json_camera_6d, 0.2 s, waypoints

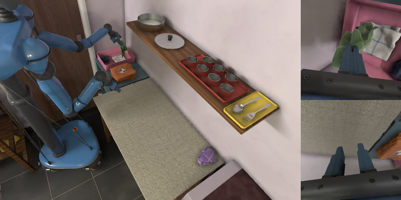R -252 -79 1313, 30 33 89, -79 -44 43, 30. L -297 -562 1732, 37 37 85, -75 66 4, 3. Base. Camera 1147, 7 -66 -75
{"right": {"position": [-0.252, -0.079, 1.313], "rotation": [-0.539, 0.832, -0.130, -0.786, -0.442, 0.432], "gripper": 0.030}, "left": {"position": [-0.297, -0.562, 1.732], "rotation": [0.543, 0.655, -0.525, -0.751, 0.658, 0.044], "gripper": 0.003}, "base": [0.000, 0.000, 0.000]}

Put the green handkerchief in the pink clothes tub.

{"right": {"position": [-0.252, -0.079, 1.313], "rotation": [-0.538, 0.832, -0.131, -0.787, -0.441, 0.430], "gripper": 0.030}, "left": {"position": [-0.284, -0.559, 1.749], "rotation": [0.544, 0.656, -0.523, -0.748, 0.661, 0.051], "gripper": 0.000}, "base": [0.000, 0.000, 0.000]}
